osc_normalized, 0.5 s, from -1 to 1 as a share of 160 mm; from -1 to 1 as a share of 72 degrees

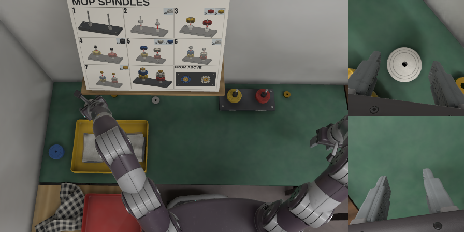R 318 -418 132, -1 0 -100, 26 96 0, 49. L 578 463 55, 48 37 -80, 61 -80 0, 72. Base. Camera 79 144 1287, 32 -2 -95, -8 -100 -1

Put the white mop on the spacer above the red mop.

[0.000, 0.000, 0.000, 0.000, 0.000, 0.000, -0.05, 0.011, 0.001, -0.002, 0.000, 0.000, 0.000, -0.52, 0.000, 0.000, 0.000]
